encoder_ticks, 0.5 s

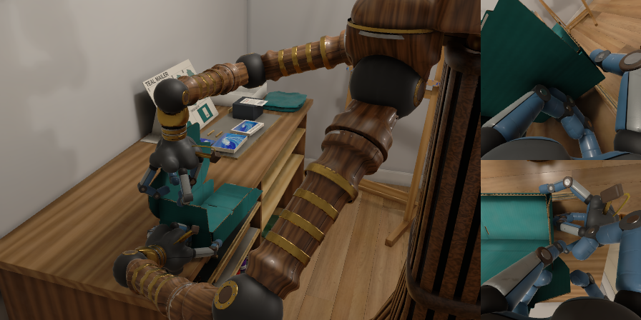R joints 7 72 -85 98 73 -98 47, 563 156 181, -1 -1 -100, 75 66 -1, 15, tips 0 0 179, 35 0 133, 0 34 132, -34 0 132. L joints 72 54 -113 91 131 -57 -11, 553 117 43, -6 -95 -31, -100 6 0, 157, tips 0 75 180, -26 0 110, 2 -101 178, 16 0 140. Torso joints 346. Base. Camera 41 1087 803, 32 -84 -43, -94 -35 0
2132,2864,1083,3158,2874,938,2578,15,0,0,179,35,0,133,0,34,132,-34,0,132,2869,2659,761,3080,3538,1394,1926,157,0,75,180,-26,0,110,2,-101,178,16,0,140,346,0,0,2048

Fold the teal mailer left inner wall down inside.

2188,2828,1041,3190,2832,972,2563,15,0,0,179,35,0,133,0,34,133,-34,0,133,2868,2659,760,3081,3537,1396,1927,142,0,66,179,-26,0,114,1,-87,180,24,0,127,346,0,0,2048
